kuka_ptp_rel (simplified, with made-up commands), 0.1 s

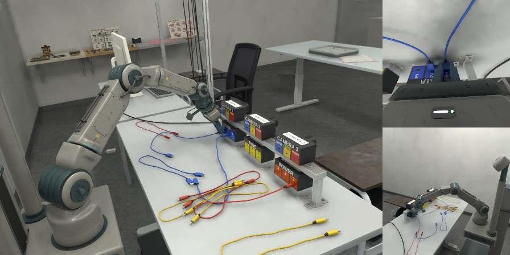R joints -38 48 -15 71 -3 40 32, 698 312 49, 42 -1 -91, 0 100 -1, 15. Torso joints 344. Base. Camera 166 -804 609, 31 87 -40, 93 -37 -9

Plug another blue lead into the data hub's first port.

PTP_REL {A1 0.06, A2 0.12, A3 0.03, A4 -0.23, A5 0.02, A6 0.11, A7 -0.04}
GRIP(0.3)
